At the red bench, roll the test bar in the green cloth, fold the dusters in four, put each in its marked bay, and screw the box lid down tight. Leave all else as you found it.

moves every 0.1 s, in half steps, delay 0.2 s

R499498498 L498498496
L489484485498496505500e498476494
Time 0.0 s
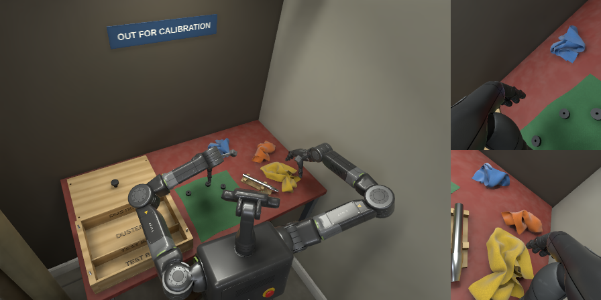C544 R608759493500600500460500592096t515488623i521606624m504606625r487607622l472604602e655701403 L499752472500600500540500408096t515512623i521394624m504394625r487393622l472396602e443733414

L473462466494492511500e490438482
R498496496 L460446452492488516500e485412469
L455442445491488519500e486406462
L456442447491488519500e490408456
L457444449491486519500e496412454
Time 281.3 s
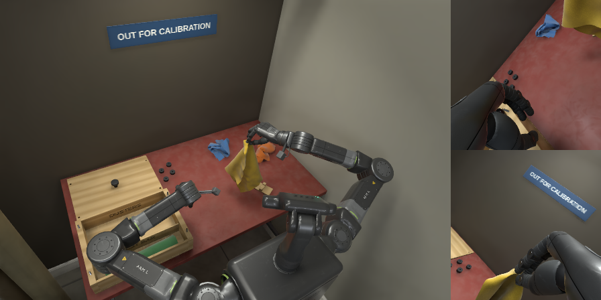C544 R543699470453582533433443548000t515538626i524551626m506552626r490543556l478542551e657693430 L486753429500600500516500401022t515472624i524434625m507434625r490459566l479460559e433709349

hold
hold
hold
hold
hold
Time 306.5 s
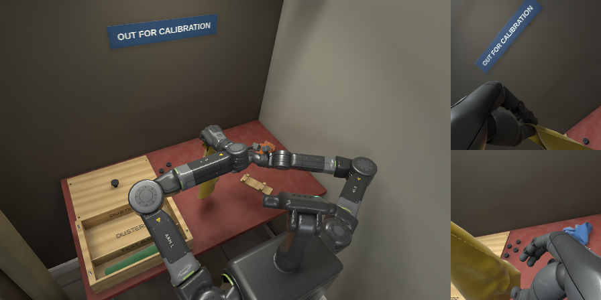C544 R528733464423557473467500594040t515519625i524574625m506574625r490540566l478539560e650702437 L500689454461581544534557425000t514462626i524453625m508450626r490457556l478459551e460673372

hold
hold
hold
hold
hold
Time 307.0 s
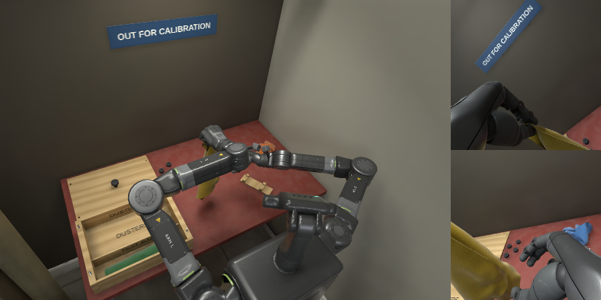C544 R528733464423557473467500594040t515519625i524574625m506574625r490540566l478539560e650702437 L500689454461581544534557425000t514462626i524453625m508450626r490457556l478459551e460673372

hold
hold
hold
hold
hold
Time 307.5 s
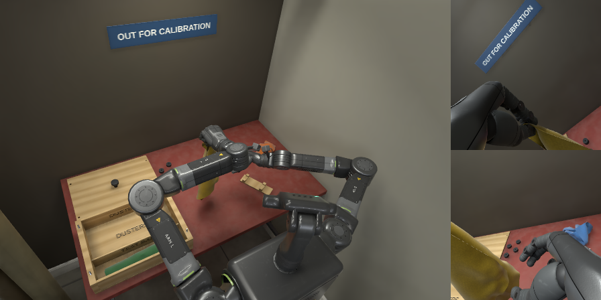C544 R528733464423557473467500594040t515519625i524574625m506574625r490540566l478539560e650702437 L500689454461581544534557425000t514462626i524453625m508450626r490457556l478459551e460673372

hold
hold
hold
hold
hold
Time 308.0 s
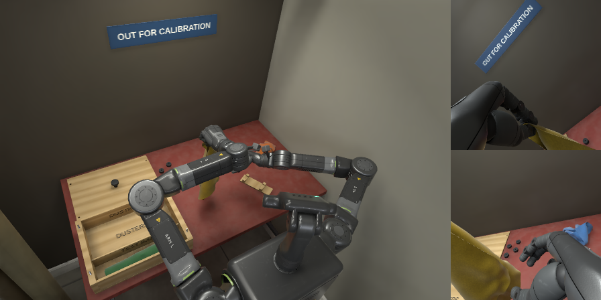C544 R528733464423557473467500594040t515519625i524574625m506574625r490540566l478539560e650702437 L500689454461581544534557425000t514462626i524453625m508450626r490457556l478459551e460673372

hold
hold
hold
hold
hold
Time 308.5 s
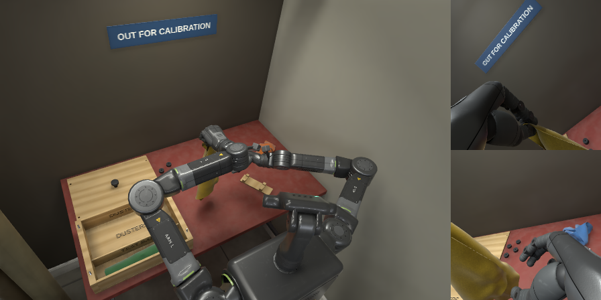C544 R528733464423557473467500594040t515519625i524574625m506574625r490540566l478539560e650702437 L500689454461581544534557425000t514462626i524453625m508450626r490457556l478459551e460673372

hold
hold
hold
hold
hold
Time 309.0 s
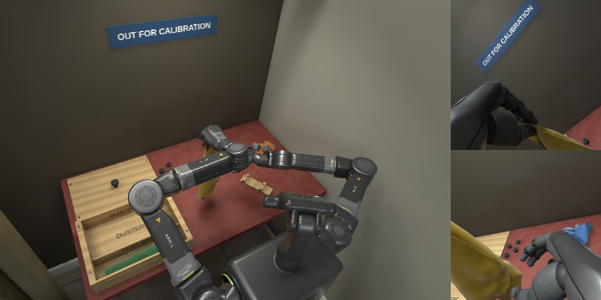C544 R528733464423557473467500594040t515519625i524574625m506574625r490540566l478539560e650702437 L500689454461581544534557425000t514462626i524453625m508450626r490457556l478459551e460673372

hold
hold
hold
hold
R498496496499496503500t500505500i500497500m500496500 L498498496502504499500
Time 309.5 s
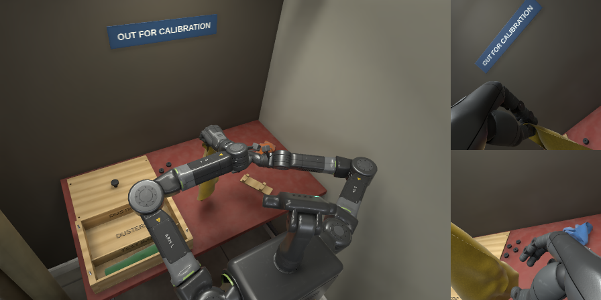C544 R528733464423557473467500594040t515519625i524574625m506574625r490540566l478539560e650702437 L500689454461581544534557425000t514462626i524453625m508450626r490457556l478459551e460673372

R496494500495490504500t500506500i500496500m500495500 L498498496502508499500
R494492502494486507500i500496500m500495500 L498498494500510500500
R493488503494484507500t500502499i499500500m500499500 L498498496500512500500
R495488504495482509500t500507498i499498500m500497499r500500499l500500499 L498498496500514500500
R493486505493482509500t500501500i500500501m500499500r499500500l501500500 L498498496500514500500
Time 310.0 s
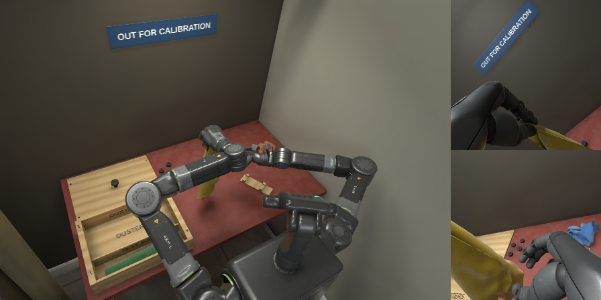C544 R528732465423554467461502592031t515524625i524570625m506570625r490540566l478539560e650701437 L500689454463581546531557424000t514462626i524453625m508450626r490457556l478459551e458674371

R493486505493480509500t500505499i500497500m500497499r500500499l501500499 L498498494500514500500e482502484
R492486506494478511500t501509498i500495499m500495499r500500497l501501498 L498498494500516500500
R491486504492476512500t500497501i500499500m500501501r500500501l500500501 L498496494502518499500
R490486502492476512500m500503501r500500501l500500501 L496498495502518499500
R491486504492476512500 L496498495500516500500
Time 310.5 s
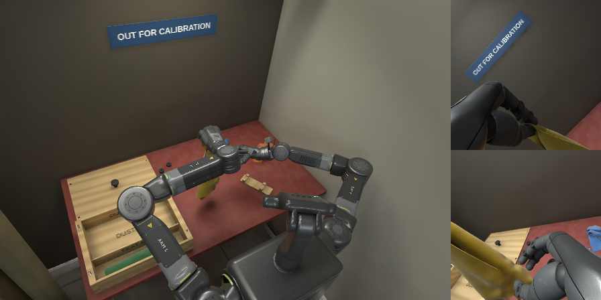C544 R526729466426546451446503584021t516531623i523567625m506566624r490540565l479539558e647705439 L500689454469581550521557421000t514462626i524453625m508450626r490457556l478459551e453676367

R491486504494478511500 L498498496500516500500
R493486503494478511500 L498496496500516500500
R492486501493480509500 L498498496500516500500
R492488501492482508500e466530512 L498498496500514500500
R493490503494482507500e465530510 L498498496502512499500
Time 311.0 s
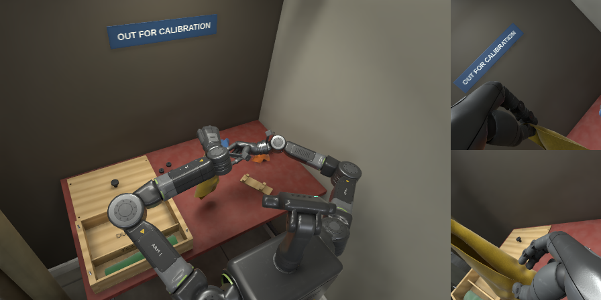C544 R524726467434535433429502571028t515525625i524568626m506569625r490540566l479539559e640714442 L500689454477581555509557419000t514462626i524453625m508450626r490457556l478459551e448679363

R494492502494484507500e467526509 L498498494502510499500
R494490500495488509500e473520507 L497498497500510500500
Re484514504 L498498496
hold
hold
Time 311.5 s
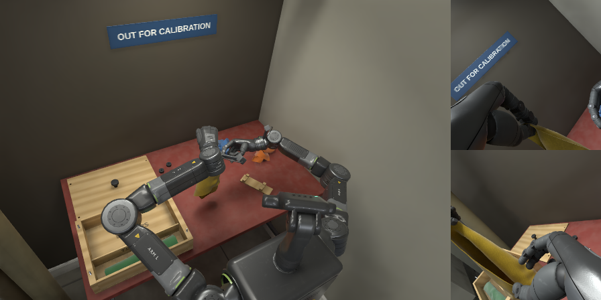C544 R523723468443526422420500560028t515525625i524568626m506569625r490540566l479539559e633721445 L500689454483580557500558418000t514462626i524453625m508450626r490457556l478459551e445681361

hold
hold
R498496496500498500500
R494494485
R489492474e499510498
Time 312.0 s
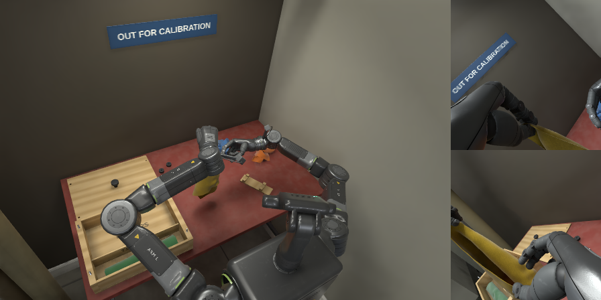C544 R523723468443525422419500559028t515525625i524568626m506569625r490540566l479539559e632722445 L500689454483581557499558418000t514462626i524453625m508450626r490457556l478459551e445681360

R489490468501500497500e503510497
R489488468
R489488468
R487490469
R486492467
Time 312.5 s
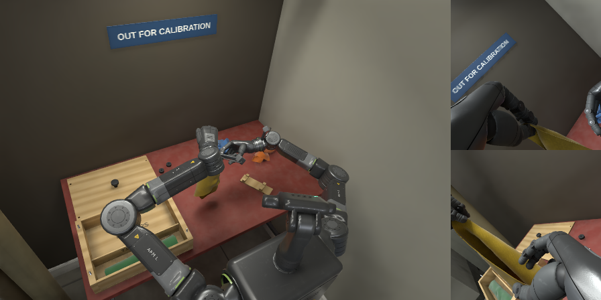C544 R521721463444526421419500558028t515525625i524568626m506569625r490540566l479539559e632723444 L500689454483581557499558418000t514462626i524453625m508450626r490457556l478459551e445681360

R486492467500498500500
R484496468
R483502470
R481504471
R482504473
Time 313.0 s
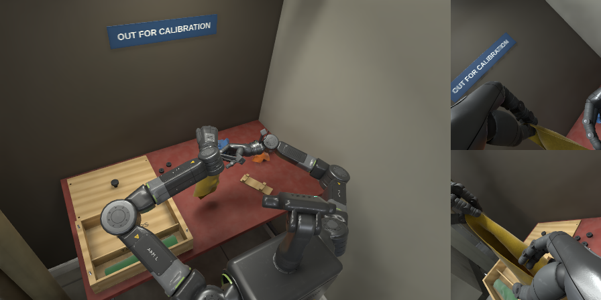C544 R517720455444526421418500558028t515525625i524568626m506569625r490540566l479539559e633722444 L500689454483581557499557418000t514462626i524453625m508450626r490457556l478459551e445681360

R490502480
R496500491
hold
hold
hold
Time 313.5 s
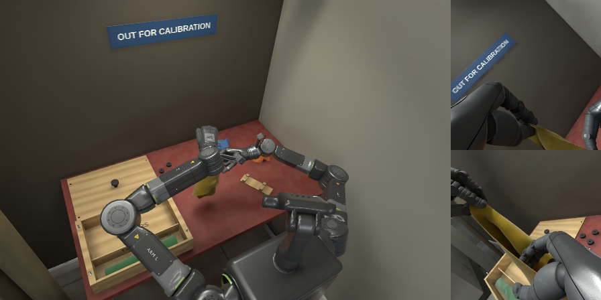C544 R514721450445526421418500558028t515525625i524568626m506569625r490540566l479539559e632723445 L500689454483581557499557418000t514462626i524453625m508450626r490457556l478459551e445681360

hold
hold
hold
hold
hold
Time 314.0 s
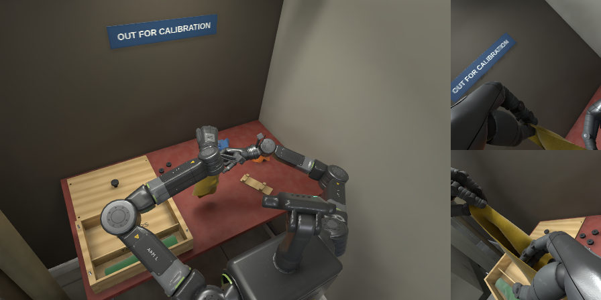C544 R514721450444526421418500558028t515525625i524568626m506569625r490540566l479539559e632723445 L500689454483581557499557418000t514462626i524453625m508450626r490457556l478459551e445681360

hold
hold
hold
hold
hold
